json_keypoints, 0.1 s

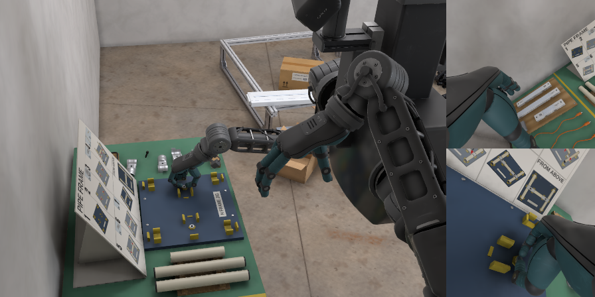R 429 -390 774, 2 -4 -100, 98 -20 3, 1, tips 17 34 107, 19 56 108, 7 44 66, -10 41 59. L 293 246 1296, 0 0 -100, -100 0 0, 96, tips 15 12 123, 21 -106 124, 4 -106 125, -13 -107 122. Base. Camera 544 908 1848, -15 -80 -58, -99 17 2
{"right": {"points": [426.8, -385.0, 894.3, 418.7, -387.9, 774.2, 439.7, -392.2, 774.8], "thumb": [17.3, 33.7, 106.6], "index": [18.5, 56.1, 108.2], "middle": [6.6, 44.2, 66.4], "ring": [-9.9, 41.4, 59.3]}, "left": {"points": [292.3, 245.9, 1416.3, 234.7, 245.6, 1296.2, 350.7, 245.5, 1296.5], "thumb": [15.1, 12.0, 123.1], "index": [21.1, -105.7, 124.2], "middle": [4.0, -106.3, 125.3], "ring": [-12.5, -106.8, 121.6]}, "base": [0.0, 0.0, 0.000]}

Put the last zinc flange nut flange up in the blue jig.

{"right": {"points": [426.9, -385.1, 894.3, 417.1, -387.8, 774.1, 441.5, -392.7, 774.8], "thumb": [17.3, 30.7, 106.6], "index": [18.5, 59.1, 108.2], "middle": [6.6, 44.4, 66.5], "ring": [-9.9, 41.4, 59.2]}, "left": {"points": [292.3, 246.2, 1416.5, 234.6, 245.9, 1296.3, 350.6, 245.7, 1296.6]}, "base": [0.1, 0.0, 0.000]}
